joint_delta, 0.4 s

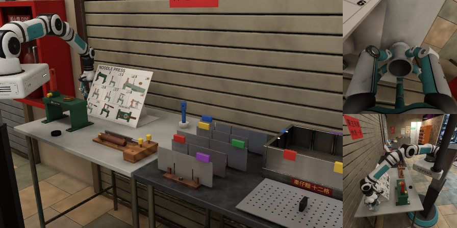R joints -76 75 48 0 57 -29, 239 695 78, 0 0 -100, -25 97 0, 51, tips 0 -33 146, 32 -11 146, 20 27 146, -20 27 146, -31 -11 146. Torso joints 815. Base. Camera 680 -1350 615, 2 95 -31, 100 -3 -2

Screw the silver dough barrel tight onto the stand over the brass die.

R498466528500507492485t500523489i467512481m480472480r520471480l533511481 B500500500
